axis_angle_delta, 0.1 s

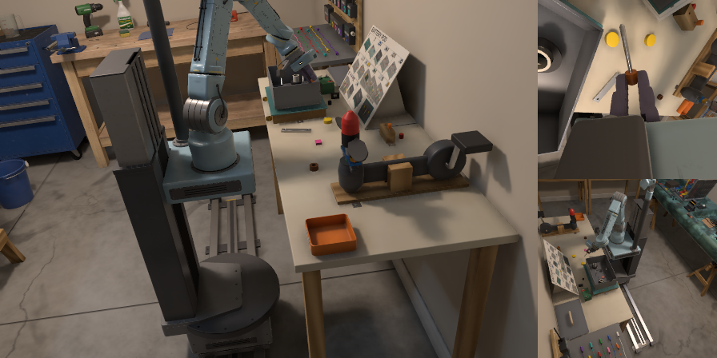R 432 249 990, 48 -27 -83, 60 -60 53, 12. Base. Camera 214 -1300 1539, 1 85 -52, 99 -8 -11

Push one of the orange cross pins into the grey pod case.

position: -2.9 2.7 0.3; rotation: 0.48 0.15 -0.86 17.4; gripper: 0.0
base: 0.0 0.0 0.0
